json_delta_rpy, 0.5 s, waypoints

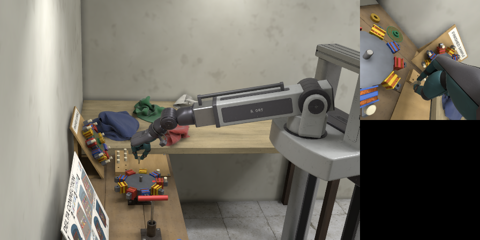R 586 -335 112, -11 -25 -96, 91 -42 0, 0, tips 15 39 122, 16 61 122, 7 32 71, -8 29 65, -17 31 56. Base. Camera 1131 1182 986, -39 -83 -40, -91 40 7

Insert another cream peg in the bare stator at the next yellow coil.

{"arm": {"position": {"x": -8.9, "y": 38.0, "z": -3.4}, "rotation": {"roll": 0.6, "pitch": 0.0, "yaw": 1.8}, "thumb": {"thumb_x": 2.0, "thumb_y": 15.5, "thumb_z": -6.3}, "index": {"index_x": 2.2, "index_y": -14.9, "index_z": -4.0}, "middle": {"middle_x": 0.0, "middle_y": -0.1, "middle_z": -0.3}, "ring": {"ring_x": -0.3, "ring_y": -0.5, "ring_z": -1.5}, "little": {"little_x": 0.5, "little_y": 0.0, "little_z": 0.7}}, "base": {"forward": 0.5, "left": -0.3, "turn_left": 0.0}}
